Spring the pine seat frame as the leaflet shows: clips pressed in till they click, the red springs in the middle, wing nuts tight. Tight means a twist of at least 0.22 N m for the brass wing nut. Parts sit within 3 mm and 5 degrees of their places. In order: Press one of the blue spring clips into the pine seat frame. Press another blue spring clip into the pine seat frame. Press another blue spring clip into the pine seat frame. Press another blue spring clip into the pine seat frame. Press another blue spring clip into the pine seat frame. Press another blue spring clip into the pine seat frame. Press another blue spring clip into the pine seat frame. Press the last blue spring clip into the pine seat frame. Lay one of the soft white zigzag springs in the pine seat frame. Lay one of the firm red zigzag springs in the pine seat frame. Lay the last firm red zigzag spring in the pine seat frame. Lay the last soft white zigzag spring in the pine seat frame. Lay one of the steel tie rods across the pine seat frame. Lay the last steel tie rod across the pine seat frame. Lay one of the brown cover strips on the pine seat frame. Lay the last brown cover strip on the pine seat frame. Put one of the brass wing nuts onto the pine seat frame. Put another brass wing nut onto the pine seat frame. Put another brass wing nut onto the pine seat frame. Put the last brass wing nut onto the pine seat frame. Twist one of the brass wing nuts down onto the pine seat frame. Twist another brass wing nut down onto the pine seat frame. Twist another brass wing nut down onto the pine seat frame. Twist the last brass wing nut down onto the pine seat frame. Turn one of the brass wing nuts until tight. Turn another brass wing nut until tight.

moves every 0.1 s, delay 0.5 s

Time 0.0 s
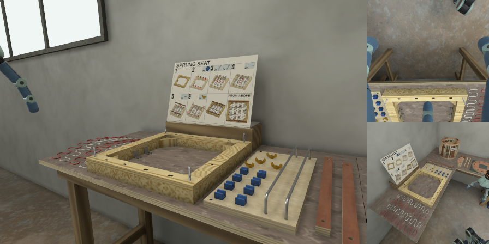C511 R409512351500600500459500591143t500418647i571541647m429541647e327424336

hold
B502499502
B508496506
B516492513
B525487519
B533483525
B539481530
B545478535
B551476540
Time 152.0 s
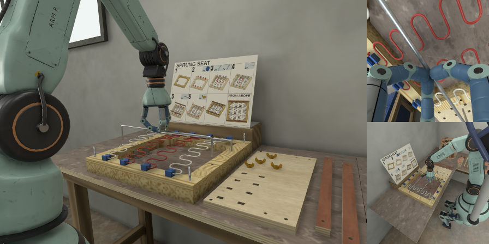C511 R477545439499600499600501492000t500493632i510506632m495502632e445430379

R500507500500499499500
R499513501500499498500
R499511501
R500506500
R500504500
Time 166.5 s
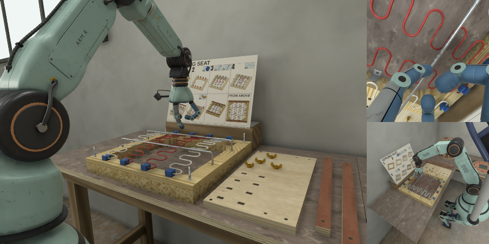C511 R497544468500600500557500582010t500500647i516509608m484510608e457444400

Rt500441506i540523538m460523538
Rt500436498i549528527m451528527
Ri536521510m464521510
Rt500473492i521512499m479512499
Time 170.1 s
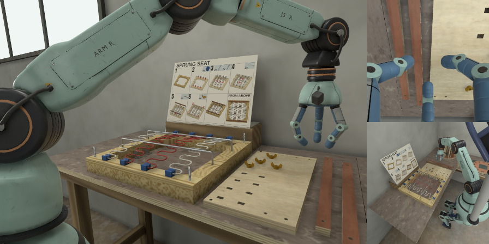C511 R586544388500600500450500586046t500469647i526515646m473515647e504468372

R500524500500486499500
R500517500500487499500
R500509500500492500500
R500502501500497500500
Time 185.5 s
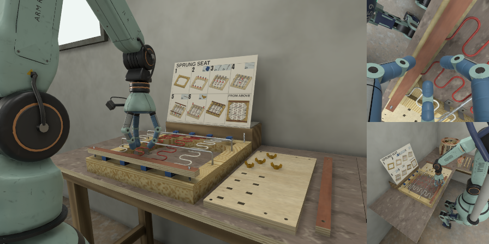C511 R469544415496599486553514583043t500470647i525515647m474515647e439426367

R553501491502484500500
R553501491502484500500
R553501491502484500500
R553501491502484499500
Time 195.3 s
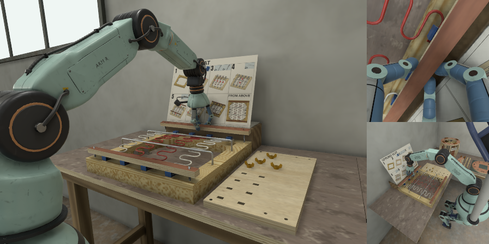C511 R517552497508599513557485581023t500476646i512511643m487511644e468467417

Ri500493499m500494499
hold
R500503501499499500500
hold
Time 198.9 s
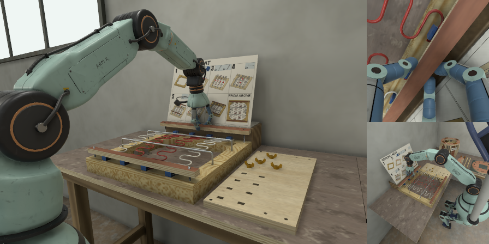C511 R517552497510599512554484582023t500476647i512511644m487511644e468467417

hold
R500500500
hold
Rt500509497i499494498m500496499
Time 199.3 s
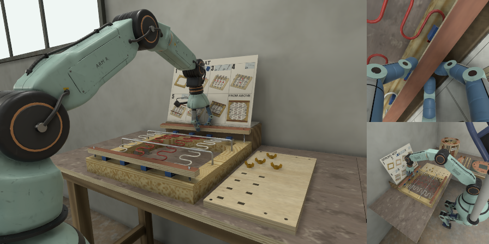C511 R517553497510599512554484582023t500476647i512511644m487511644e468467418

R500502500501500500500t500508498i501495499m499496500
R501503500503500499500t500507498i502496499m498497500
R501504500505500498500i503496500m498497500
R500505500505500498500m497498500
R500506500505500497500t500506498m497498501
R500507500504499497500i503497501
R500508500503499498500m496498501
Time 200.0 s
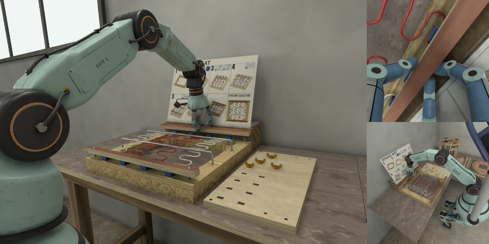C511 R517554497510599513554483582023t500475647i512511644m486511644e468466417

R500508501502500499500
R500509501
R500510501m497498501
hold
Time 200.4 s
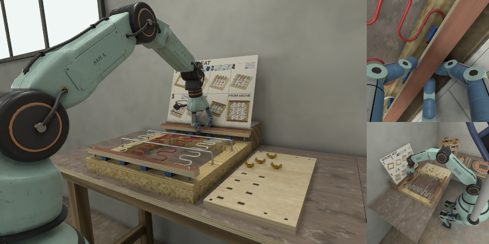C511 R517555497515597521553474581024t500475647i513511644m486511644e466462414

Rt500505499m497498501
hold
hold
Rt500502499i501498500m499499500
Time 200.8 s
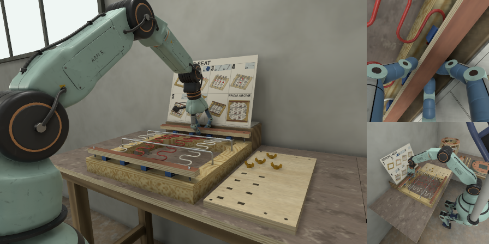C511 R517556497517596524553471580025t500476647i513512645m486511644e466461414

R501504501t500500499i500500499m500500499
R501503501t500498500i502501500m498501500
R501502502t500496500i504502500m496502500
R501499502t500496500i505502500m495502500
R501495501
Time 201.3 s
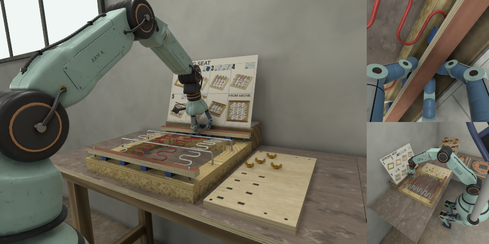C511 R517557497517596524553471580025t500476647i514512645m486512645e466461414

R500488500t500499500i505503501m494503501
R498479498i505504501m494504501
R492476489t500501500i504503501
R486481479i504501501m497501501
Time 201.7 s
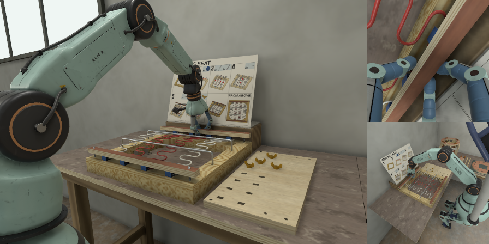C511 R517557497516596524553471580028t500472647i514512644m485511644e466461414

R483486475i504499501
R483493476m498499501
R487496480i503499501m498499501
R491498486
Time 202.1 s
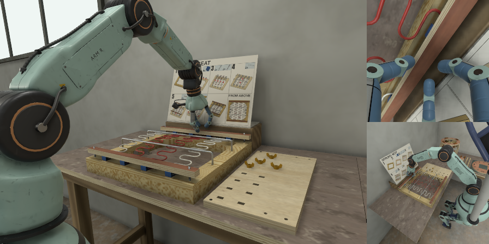C511 R515550495516596524553471580037t500471647i519515645m480515645e464457411

R495499493
Rt500501500m499500500
R500500500
hold
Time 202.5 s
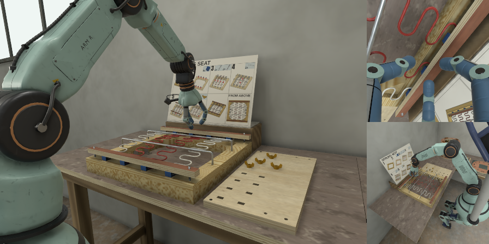C511 R508546485516596524553471580039t500471647i523514646m477514646e459447402

hold
Rt500509501i499499502m502499502
Rt500529499i496499506m502498506
Rt500548491i491499508m507495508
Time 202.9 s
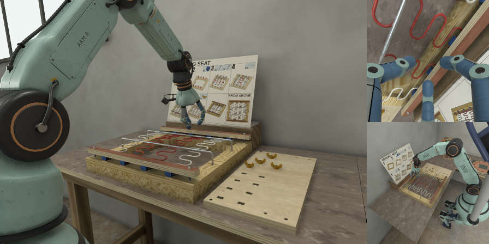C511 R507546483516596523553472580040t500472647i524514647m476514646e458446401

Rt500551483i493500507m508495506
Ri492498502m508495503
Ri495498500
Rt500503498i496499500
Rt500497502i496498497m504498496
Rt500485510i495495486m505497484
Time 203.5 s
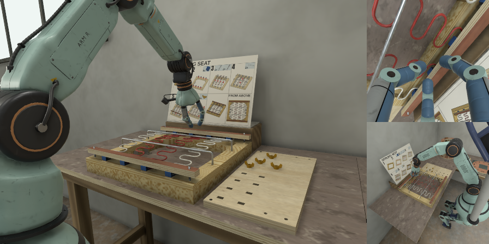C511 R507546483516596523553472580023t500507645i521515654m478512654e458446401

Rt500475513i497494467m505498467
Rt500473512i506499459m496503459
Rt500483507i508503467m492505469
Rt500487506m497505483
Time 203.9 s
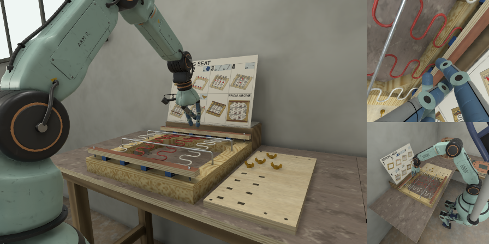C511 R507546483516596523553472580031t500531632i515513656m484508655e458446401

Rt500492503i503503496m497503496
Ri502501497m498502497
R499500499t500496501
R492500494499500501500
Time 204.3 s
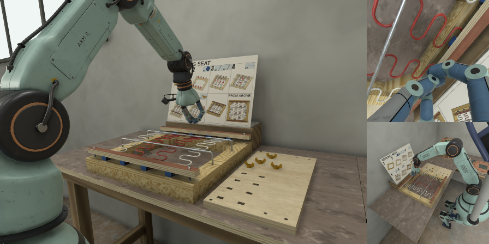C511 R507546483516596523553472580014t500514641i514506623m486505623e458446401

R484500489497500502500
R474500482496500503500
R467500477496501503500
R463500474496501503500
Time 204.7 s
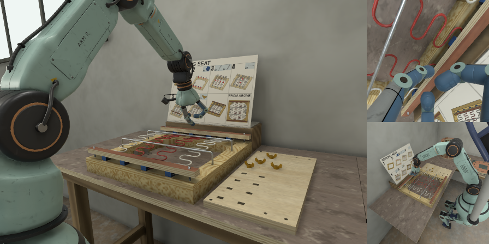C511 R507546483516596523553472580010t500501647i516510610m484509610e458445401

R461500472495500503500
R460500471495500503500
R460500472496500503500
R460500472496500503500
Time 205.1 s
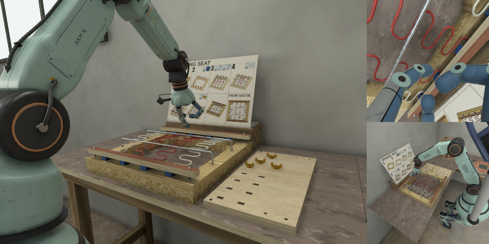C511 R498546476513597519554477581010t500500646i517509608m483510608e454441397

R460500472495501504500
R460500472495501504500
R461501473495500503500
R467506477496500503500
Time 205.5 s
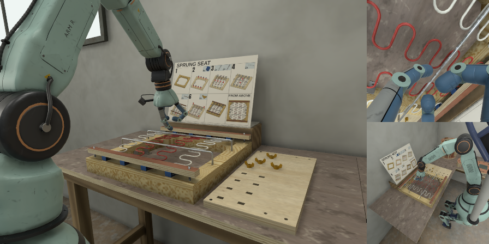C511 R481546464510599514555483582010t500500647i517509608m483510608e447434388

R475511482496500504500
R486514491495500504500
R496515497495500503500
R500510500
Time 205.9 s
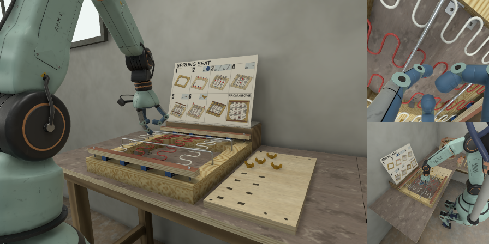C511 R463546451506600507556491582010t500500647i517509608m483510608e441430379

hold
R500500500
hold
R500501500
